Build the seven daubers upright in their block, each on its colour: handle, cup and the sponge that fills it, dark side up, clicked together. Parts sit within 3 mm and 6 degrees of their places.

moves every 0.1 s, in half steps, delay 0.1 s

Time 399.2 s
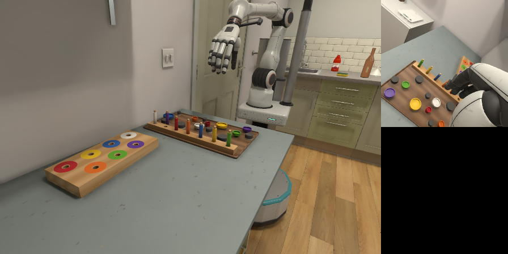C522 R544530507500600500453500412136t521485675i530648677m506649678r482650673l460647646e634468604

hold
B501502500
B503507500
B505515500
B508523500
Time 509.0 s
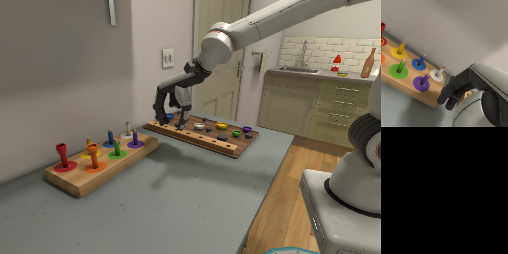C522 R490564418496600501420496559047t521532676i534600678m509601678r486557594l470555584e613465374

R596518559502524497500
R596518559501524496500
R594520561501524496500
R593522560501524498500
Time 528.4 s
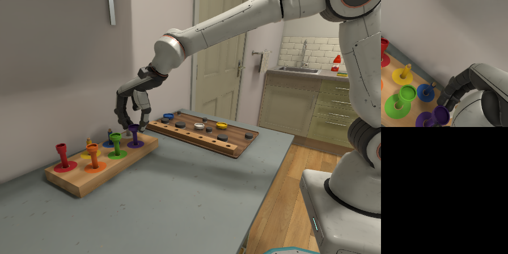C522 R455568419497600502411497546038t521538676i534597678m509597677r486560579l469559572e583474381

R510492513500502500500t500494500r500497510l501497508
R521488532500506500500l500499504
R538488555500514500500r500500505l500500503
R553494575500520500500r500500503l501500502
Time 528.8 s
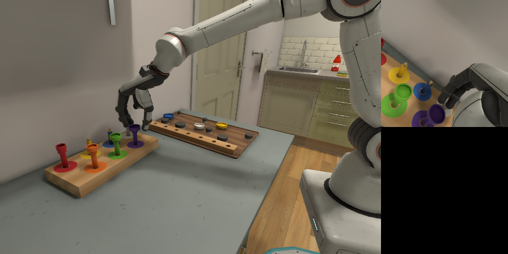C522 R456567422497600502412497548051t521530676i534603678m509604677r486557589l469556580e585474382

R562500584500526500500r500500503
R567506583500530500500r500500503l501500502
R573510582501534498500r500500502l500500503
R575512579501536498500
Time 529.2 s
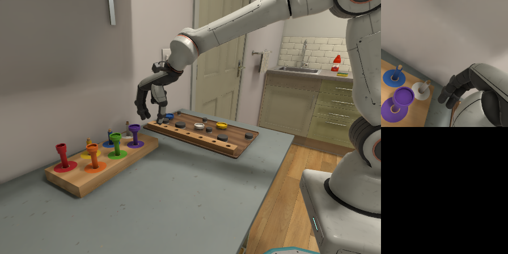C522 R469568439497600501423497564052t521530676i534603678m509604677r486557592l470556582e590471384

R578516576501536498500
R580518573501536498500
R586522569501536498500
R586524565502534497500
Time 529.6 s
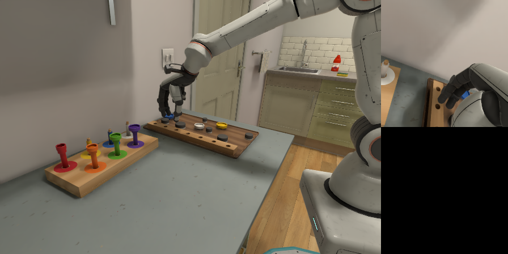C522 R485571456497600502443497582052t521530676i534603678m509604677r486557593l470556584e595470385

R587526560502532497500
R584530555502526497500
R574528545501520498500
R561524535501514498500
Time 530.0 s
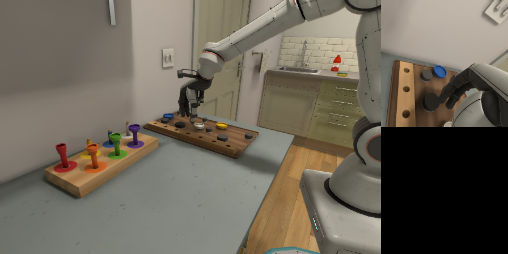C522 R503577469498600502463497593052t521530676i534603678m509604677r486557593l470556584e599469387

R543520523501510498500
R526514512
R512506504
hold
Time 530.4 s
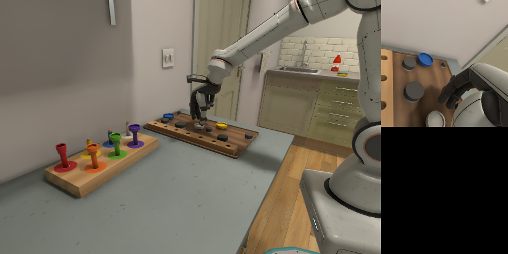C522 R513582475499600502470498595052t521530676i534603678m509604677r486557593l470556584e600469388

hold
hold
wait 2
R500500497
hold
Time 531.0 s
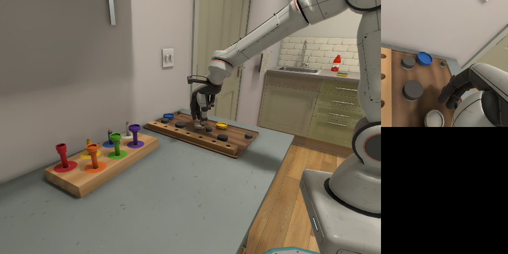C522 R513582475499600503470497595052t521530676i534603678m509604677r486557593l470556584e600469388

hold
hold
R503506500
R502516497502500501500
R502522497
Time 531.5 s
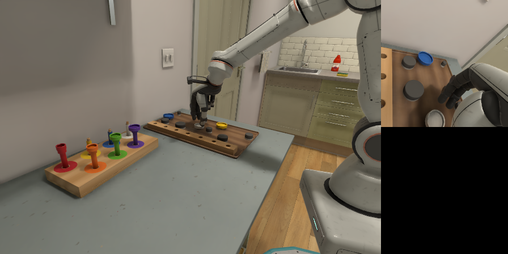C522 R513583475499600503470497595052t521530676i534603678m509604677r486557593l470556584e600469388

R502520497
R503516500
R503510500
R503504500
